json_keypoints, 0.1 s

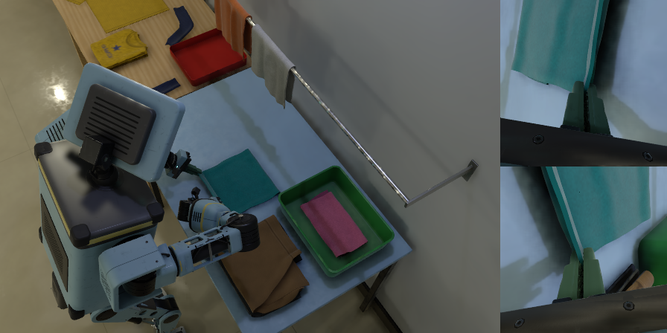R 422 -5 35, 71 0 -71, 71 1 71, 3. L 410 212 35, 66 -35 -67, -71 1 -70, 3. Base. Camera 51 -832 1730, 27 47 -84, 86 -51 -1
{"right": {"points": [337.2, -5.8, 120.1, 414.0, -5.4, 27.2, 430.1, -5.3, 43.3]}, "left": {"points": [330.7, 253.4, 115.1, 401.7, 212.0, 26.9, 417.9, 211.9, 42.9]}, "base": [0.0, 0.0, 0.000]}

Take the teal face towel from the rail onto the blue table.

{"right": {"points": [330.6, -5.6, 109.5, 408.4, -5.3, 17.5, 423.1, -5.1, 32.4]}, "left": {"points": [323.3, 252.8, 103.3, 395.4, 211.4, 16.1, 409.5, 211.3, 30.1]}, "base": [-0.1, -0.1, 0.000]}
